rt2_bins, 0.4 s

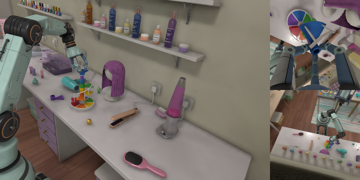R 489 111 257, 9 -42 -90, 16 -89 43, 27, tips 0 -21 146, 19 11 146, -18 11 146. Base. Camera -224 -682 693, 78 43 -46, 53 -84 12

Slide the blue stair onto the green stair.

0 128 128 121 128 128 128 233 128 128 128 128 128 128 128 128 128 128 128 128
